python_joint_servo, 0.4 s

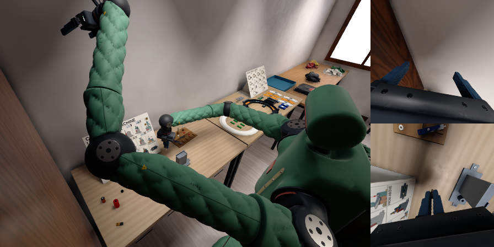R joints 67 41 -73 106 -107 96 -39, 757 -159 104, 0 -1 -100, -99 -17 0, 6. L joints 109 18 -67 70 42 -90 37, 1008 75 790, 87 18 -47, 7 -97 -24, 110. Torso joints 748. Base. Camera 297 570 950, 33 -73 -60, -89 -46 6
right.servo_j([1.167, 0.721, -1.268, 1.842, -1.869, 1.677, -0.682])
right.gripper.move(0.006)
left.servo_j([1.899, 0.316, -1.164, 1.230, 0.737, -1.565, 0.645])
left.gripper.move(0.110)
torso.move(0.748)
base.move(0.000, 0.000, 0.000)

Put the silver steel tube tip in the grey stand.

right.servo_j([1.116, 0.667, -1.273, 1.987, -1.909, 1.717, -0.260])
right.gripper.move(0.000)
left.servo_j([1.899, 0.315, -1.165, 1.230, 0.736, -1.565, 0.646])
